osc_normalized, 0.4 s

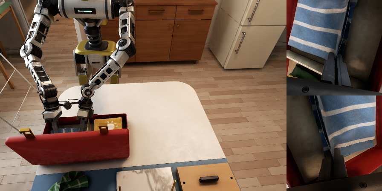R 624 -99 33, 48 10 -87, 86 10 49, 2. L 610 22 32, 51 -17 -84, -86 -9 -50, 2. Base. Camera 1200 312 841, -73 2 -68, 0 100 3

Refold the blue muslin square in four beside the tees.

[0.017, 0.000, 0.013, 0.014, -0.015, 0.000, 0.72, 0.025, 0.007, 0.016, 0.000, 0.000, 0.000, 0.76, 0.000, 0.000, 0.000]
